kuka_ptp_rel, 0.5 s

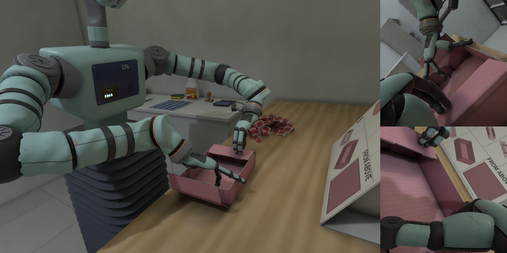R joints 64 51 -71 114 51 -68 77, 493 -79 23, 8 2 -100, 87 49 8, 81, tips 82 -19 65, 18 56 105, 4 130 85. L joints 63 54 -60 90 130 -57 -41, 509 98 61, 2 -23 -97, -7 97 -23, 32, tips 12 -17 104, 17 -62 105, 3 -62 105. Torso joints 230. Base. Camera 746 -498 376, -54 77 -34, 83 55 -8

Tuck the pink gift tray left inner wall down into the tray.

R: PTP_REL {A1 0.01, A2 -0.02, A3 0.00, A4 0.03, A5 0.00, A6 -0.06, A7 0.04}
L: PTP_REL {A1 7.52, A2 -2.65, A3 -8.49, A4 -0.47, A5 -9.43, A6 -3.04, A7 12.53}
L: GRIP(32.9)
